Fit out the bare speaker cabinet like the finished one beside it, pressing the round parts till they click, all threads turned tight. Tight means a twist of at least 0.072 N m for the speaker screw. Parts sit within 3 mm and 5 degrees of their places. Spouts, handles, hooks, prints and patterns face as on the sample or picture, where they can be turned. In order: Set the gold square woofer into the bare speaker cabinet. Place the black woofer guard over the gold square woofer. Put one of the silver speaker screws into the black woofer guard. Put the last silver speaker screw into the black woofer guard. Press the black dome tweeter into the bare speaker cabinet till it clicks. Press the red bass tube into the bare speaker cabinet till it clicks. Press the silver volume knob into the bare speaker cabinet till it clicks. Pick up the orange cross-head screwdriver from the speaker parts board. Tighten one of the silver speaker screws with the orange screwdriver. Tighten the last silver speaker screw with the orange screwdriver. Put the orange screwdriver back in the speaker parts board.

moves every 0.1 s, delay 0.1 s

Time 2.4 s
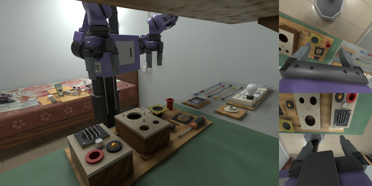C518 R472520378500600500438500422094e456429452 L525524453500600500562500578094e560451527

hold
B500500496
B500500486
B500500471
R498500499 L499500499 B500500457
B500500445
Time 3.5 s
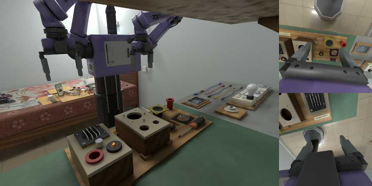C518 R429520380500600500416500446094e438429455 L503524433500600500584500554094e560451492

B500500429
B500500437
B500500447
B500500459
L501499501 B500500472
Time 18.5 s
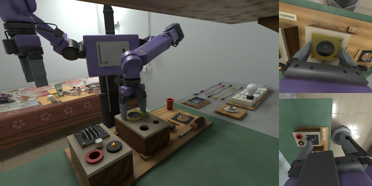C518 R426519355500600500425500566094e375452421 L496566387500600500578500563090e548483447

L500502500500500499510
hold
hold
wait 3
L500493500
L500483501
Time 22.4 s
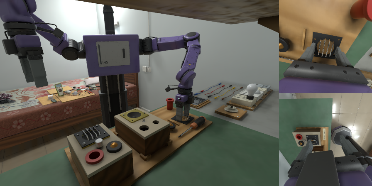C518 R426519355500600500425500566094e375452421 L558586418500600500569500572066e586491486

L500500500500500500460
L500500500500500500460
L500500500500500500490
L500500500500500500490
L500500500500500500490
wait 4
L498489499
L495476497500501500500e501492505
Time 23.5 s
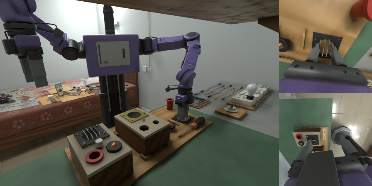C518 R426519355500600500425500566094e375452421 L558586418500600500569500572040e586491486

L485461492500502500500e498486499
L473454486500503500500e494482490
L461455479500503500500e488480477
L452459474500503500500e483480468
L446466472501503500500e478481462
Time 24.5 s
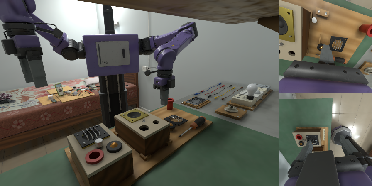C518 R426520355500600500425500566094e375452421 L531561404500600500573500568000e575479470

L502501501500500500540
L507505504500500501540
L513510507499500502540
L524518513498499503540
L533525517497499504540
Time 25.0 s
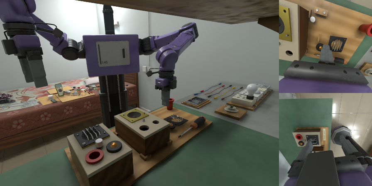C518 R426520355500600500425500566094e375452421 L535564406498600499573502568013e578480473

L538532520496499505540e522522535
L537535519496499505526e520527534
L527532514497500505500e514524525
L517525509498500503500
L508515504
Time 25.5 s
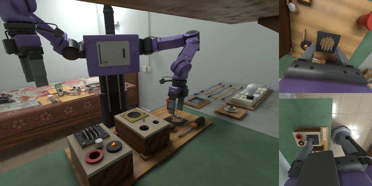C518 R426519355500600500425500566094e375452421 L548576412492600495572510569066e585488484

L503507502
hold
hold
hold
L500504500499500500500
L499508499
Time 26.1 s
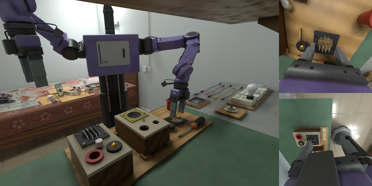C518 R426519355500600500425500566094e375452421 L549579412491599494572511569066e586490486

L498511499
L498512499
L499512499
L499511499499500501500
L499508500
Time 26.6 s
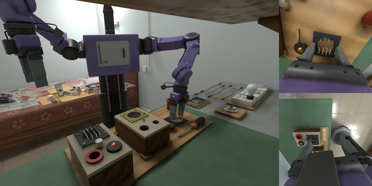C518 R426519355500600500425500566094e375452421 L548584412491599493572511569066e585491484

hold
hold
hold
L500500500500500500460
L500500500500500500460
L500500500500500500460
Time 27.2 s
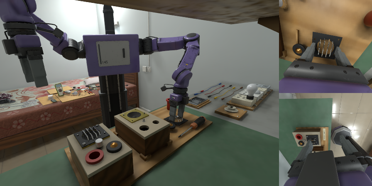C518 R426519355500600500425500566094e375452421 L548585412490599493572512568043e585492484

L500499500500500500490
L500499500500500500490
L500499500500500500490
L500500500
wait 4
L499490500
L497480499501500499500
L490466495501501498500
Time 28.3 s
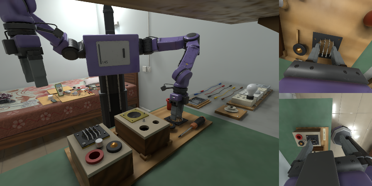C518 R426519355500600500425500566094e375452421 L548584412490599493572512568040e585492484

L481458490e494483490
L470455484501502498500e490482482
L462458480502502498500
L456465477502502498500
L452471475502502498500
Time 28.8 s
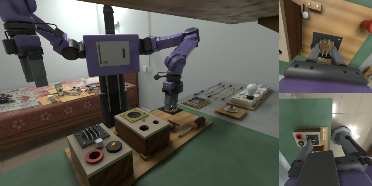C518 R426519355500600500425500566094e375452421 L536565406494600495574508567040e580483477

L449476473502502498500e470484459
L448479472501502498500e467489459
L447484472501502498500e463492459
L447488472501502498500e459494460
L447492472501502498500e457497462
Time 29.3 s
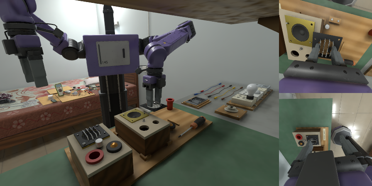C518 R426519355500600500425500566094e375452421 L516558396497600497576504565040e569478463

L449496473501502498500e456501465
L458501478501502499500
L470506485
L484506492
L494504497
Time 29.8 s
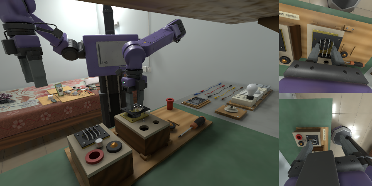C518 R426519355500600500425500566094e375452421 L497558387499600500577501563040e550479449

hold
hold
hold
hold
L500502500500500499500
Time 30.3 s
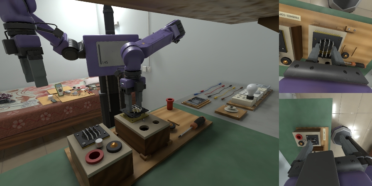C518 R426519355500600500425500566094e375452421 L496558387499600499577502563040e550479449

L500505499
L499508499
L499509500501500499500
L500510500
L500510501
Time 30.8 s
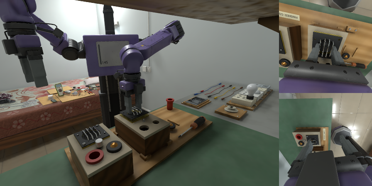C518 R426519355500600500425500566094e375452421 L496561387500600500577500563040e548480448

L500507500
hold
hold
hold
hold
L500501500500500500516
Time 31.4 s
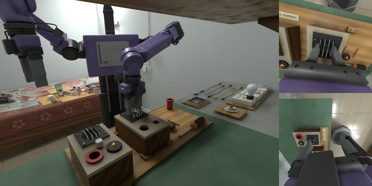C518 R426519355500600500425500566094e375452421 L496563387500600500577500563040e548481447

hold
hold
hold
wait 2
L500491501
L501482501500501500500e503493503
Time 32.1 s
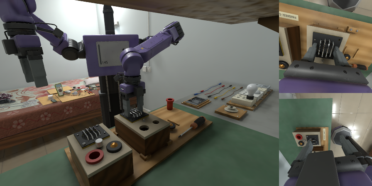C518 R426519355500600500425500566094e375452421 L496563387500600500577500563056e548481447

L502477506500507500500e507491506
L503480512500515500500e512492509
L505486519500520499500e516495511
L506491523500523500500
L507496526500523500500
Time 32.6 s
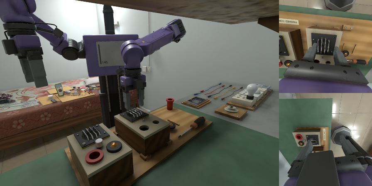C518 R426519355500600500425500566094e375452421 L497556390500600500585500553056e552478450

L507499526500523500500
L506502526500523500500
L506503526501523499500e519506513
L507505526501524499500
L507507526501524499500
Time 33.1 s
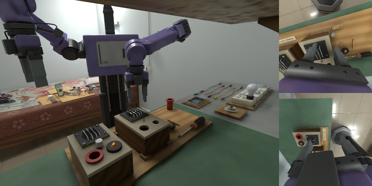C518 R426519355500600500425500566094e375452421 L500555402500600499598500518056e562479457

L507509525500524500500
L506511524500523500500
L506514523501523500500
L505516520501523500462e513515509
L504520516501523500500e510518506
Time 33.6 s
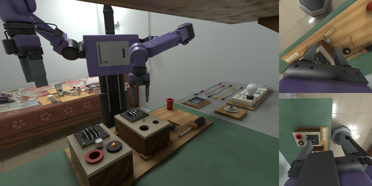C518 R426519355500600500425500566094e375452421 L504560412500600500599500483055e569482461

L503524512500522500500e507520503
L503531507500516499500e503521499
L501537504e500522496
L500538501
L500533500
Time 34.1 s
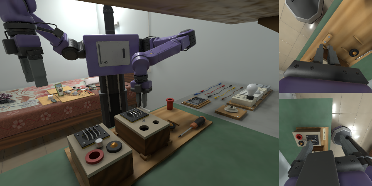C518 R426519355500600500425500566094e375452421 L505570416501600500592499460018e570489462

L500521500
L500510500
hold
hold
hold
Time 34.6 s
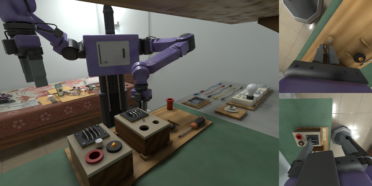C518 R426519355500600500425500566094e375452421 L505579416501600500591499460018e569494460

L500505500500500501500
L499509499
L500512500
L500510499
L500507500
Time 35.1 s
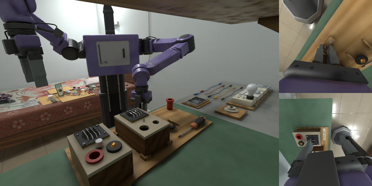C518 R426519355500600500425500566094e375452421 L505582416500600500592500460018e569495460

hold
hold
hold
L500500500500500500482
hold
hold
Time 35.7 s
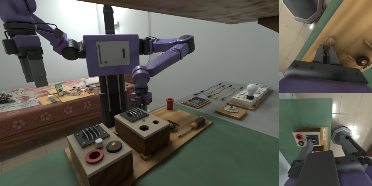C518 R426519355500600500425500566094e375452421 L505583416500600500592500460013e569496459

hold
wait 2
L500490500e503497503
L500479500e505491505
L500463500e506482507
L500453500e503475506
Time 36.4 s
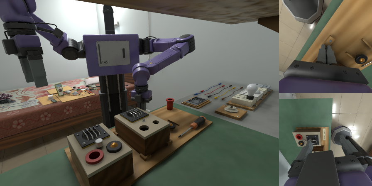C518 R426519355500600500425500566094e375452421 L505579416500600500591500460008e570495460

L500446500e503471508
L499444498e501470507
L496449482e492475497
L493458464e482483485
L489470446
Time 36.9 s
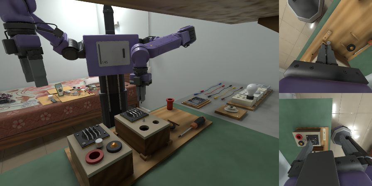C518 R426519355500600500425500566094e375452421 L504556411500600500592500460008e569483461

L487478437
L486485433e459502467
L487490433e456510467
L488500437
L489511444
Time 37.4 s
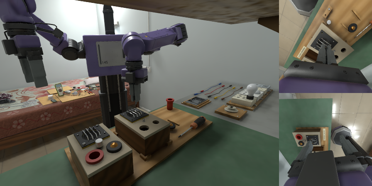C518 R426519355500600500425500566094e375452421 L498549387500600501592501460008e555482450

L492522462
L496527480
L499521493
hold
L501504501
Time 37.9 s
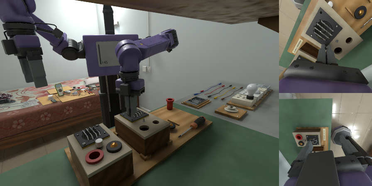C518 R426519355500600500425500566094e375452421 L495557374500600500592500460008e542489443

hold
hold
hold
L500502500
L500505500
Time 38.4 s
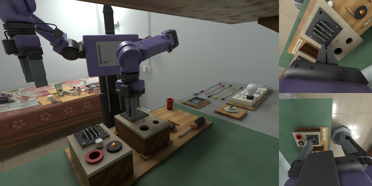C518 R426519355500600500425500566094e375452421 L495557374500600500592500460008e542490443

L500508500
L500509500
L500509500
L500509500e500508499
L500507500
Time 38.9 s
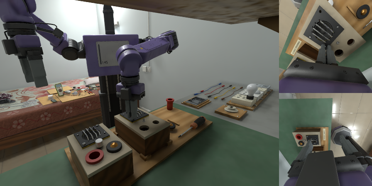C518 R426519355500600500425500566094e375452421 L495561374500600500592500460008e541491443

hold
hold
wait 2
L500502500
L500503500
L500503500
